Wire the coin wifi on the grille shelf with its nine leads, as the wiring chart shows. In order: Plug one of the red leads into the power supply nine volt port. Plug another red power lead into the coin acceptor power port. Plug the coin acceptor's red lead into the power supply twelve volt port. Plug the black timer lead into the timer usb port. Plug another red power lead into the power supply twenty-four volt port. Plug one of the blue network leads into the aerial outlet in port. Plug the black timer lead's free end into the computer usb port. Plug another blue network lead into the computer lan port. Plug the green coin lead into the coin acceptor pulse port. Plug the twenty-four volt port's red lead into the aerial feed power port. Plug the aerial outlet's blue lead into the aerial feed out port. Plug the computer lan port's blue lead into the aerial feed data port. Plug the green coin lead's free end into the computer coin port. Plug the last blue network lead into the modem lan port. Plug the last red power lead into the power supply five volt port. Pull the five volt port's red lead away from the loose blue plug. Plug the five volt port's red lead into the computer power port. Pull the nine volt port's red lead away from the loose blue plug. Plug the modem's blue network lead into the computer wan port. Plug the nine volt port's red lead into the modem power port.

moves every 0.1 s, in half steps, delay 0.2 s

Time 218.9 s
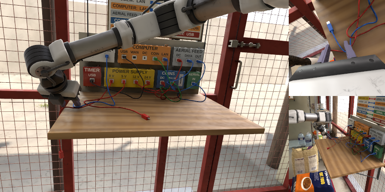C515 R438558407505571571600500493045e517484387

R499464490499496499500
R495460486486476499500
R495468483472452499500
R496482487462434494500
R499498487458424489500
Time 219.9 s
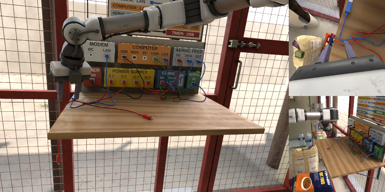C515 R438551401479595524572499570045e538474397

R536500495492410483500
R540500496498410486500e521506505
R544498498501410489500
R545496499502410493500
R548494500501408499500
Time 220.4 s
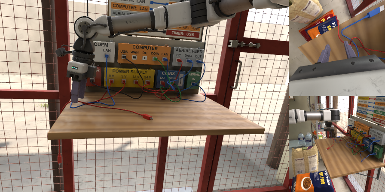C515 R448551399487599500497499600045e543474398

R550498498499408501500
R550498498497410503500
R548498500496410504500
R548496497491410508500
R548496497485410508500
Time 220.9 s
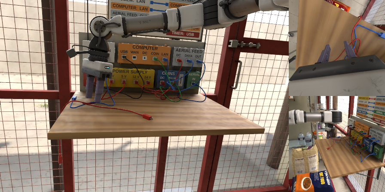C515 R461550399492599490423500564045e554475400

R548496497480412505500
R548498494473414500500
R550498493466416495500
R548496494461418490500
R548494494461420484500
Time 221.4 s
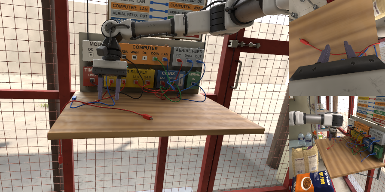C515 R474548397505594467401501487045e560479400

R547494495464424478500e421482490
R545494499469432474500e416464487
R535492503477448478500e428468486
R524496503485464484500e447478489
R513498502495480491500e472482493
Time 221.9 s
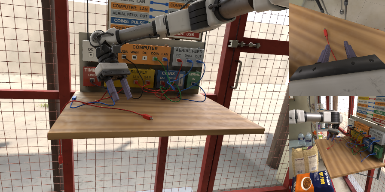C515 R486546397548576455431500427045e544478398

hold
hold
hold
hold
hold
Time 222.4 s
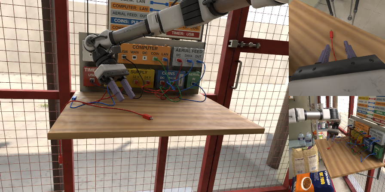C515 R489546397557571458441500419045e537474397

R519506494500498500484
R539516486500496500500
R559526479500496500500
R569532475500494500500
R563536478
R549538483500496500500
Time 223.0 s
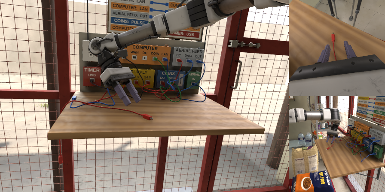C515 R496549394558571460443500418045e544474399

R526536490
R509528498
R500516500
hold
hold
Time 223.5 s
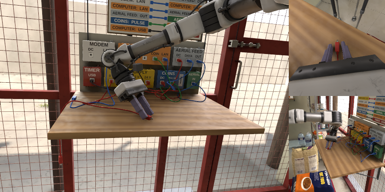C515 R507558391559571462445500416029e553477400

R497504503
R494500503
R493498504
hold
hold
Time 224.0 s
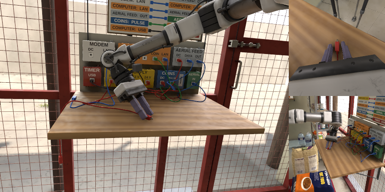C515 R507558391559571461445501417029e552478400

hold
R500500500500500500472
hold
hold
hold
hold
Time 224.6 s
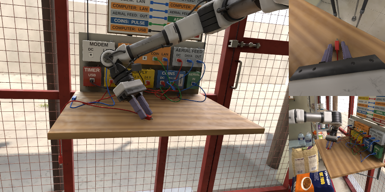C515 R506558391559571461445500416029e552478400

hold
hold
hold
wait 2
R500490500
R500470500499502501500
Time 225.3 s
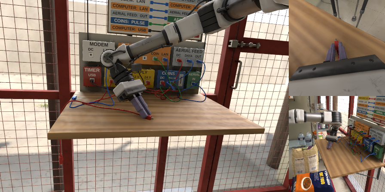C515 R506558391559571461445500416012e552478400

R498448507501516507500
R495432518502538517500
R489432529506558527500e589458503
R487448539511572533500
R486460545515582532500
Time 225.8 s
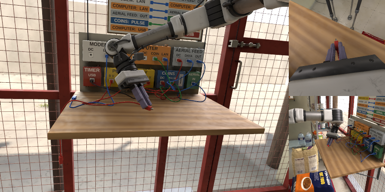C515 R506548393549575455435497424012e559472401

R486462550518588529500
R486462556521588524500
R490460560520590517500e589464471
R493460563518592511500e572456470
R495462566514592506500e558448469
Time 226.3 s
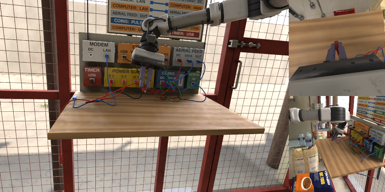C515 R502537405490588454403482487012e589465397

R498462569511590503500e537438472
R501462569507590502500e518430475
R502462568504590502500
R505462568501588501500e501446483
R505462565497588503500e502474490
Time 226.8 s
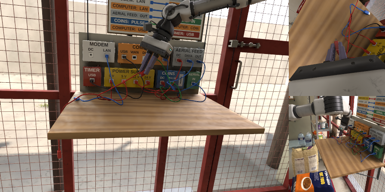C515 R501526423461591490425475562012e602449389

R505466563496588504500e500494497
R506468557495586507500e499504501
R506470551494586511500e497504503
R505474547493586517500e493500504
R505478541495584521500e497510506
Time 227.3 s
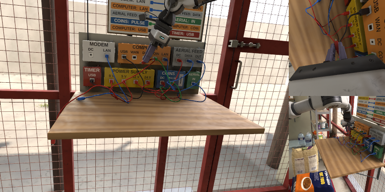C515 R502517440463591521495475597012e602443387

R504480531499580525500e504510502
R503486524503578530500e501500499
R502488520508578533500e497496500
R503490516515578535500
R505498520518570532500
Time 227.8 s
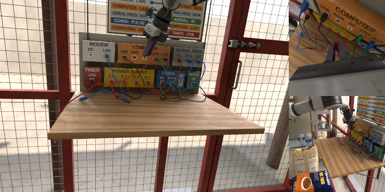C515 R503511450471584546568485572012e602444387

R501512528517558525500
R498524534513542515500
R497528532
R497524524
hold
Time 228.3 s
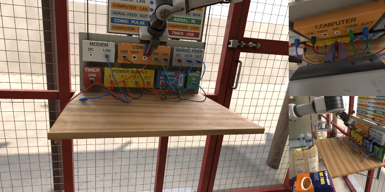C515 R504512457485569571598500521012e597450391

hold
hold
hold
hold
hold
hold
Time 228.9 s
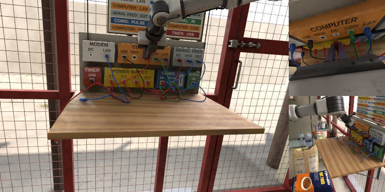C515 R503515460486568572598500519012e596452393

R501502507
R502502517
R499502520
R498500518
R496500520e490498504
R498500521e490498504
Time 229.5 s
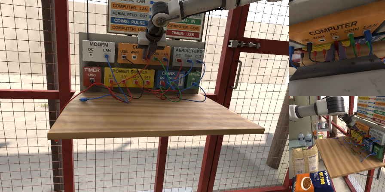C515 R503515463486568572598500519012e595453393

R496498517e494502503
R497498511504500502500e500502500
hold
hold
hold
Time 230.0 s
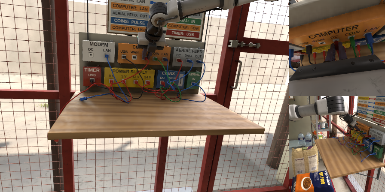C515 R503516465487569571598500519012e593453394

R498498513
R496498517
R496500520
R496500517
hold
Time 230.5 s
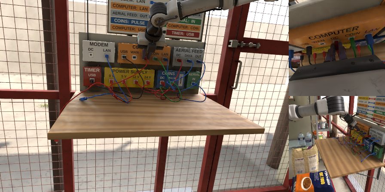C515 R503515466487569571598500519012e593453394

hold
R500500506
R500498497
hold
R500498497
R500498497500500500500
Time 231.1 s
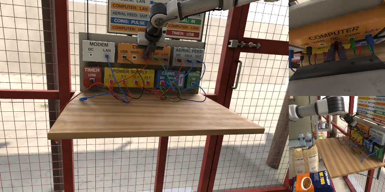C515 R503516466486568572598500519012e593453394

hold
R500498497500500500512
hold
hold
hold
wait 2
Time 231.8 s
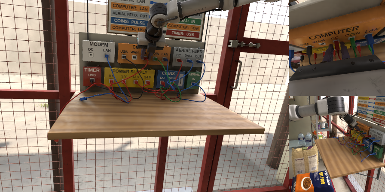C515 R503515466486568572598500519024e593453394

R501498499
R503484489
R501470475497498500500
R483470451489486497500
R458480430478470493500
R432508416467454487500
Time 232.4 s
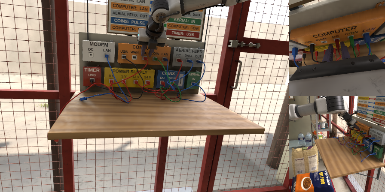C515 R503511462485569570598500520024e595451393

R415530412463444483500
R405538416466440480500
R401536423470438479500
R397532428476438479500
R396530432481438479500
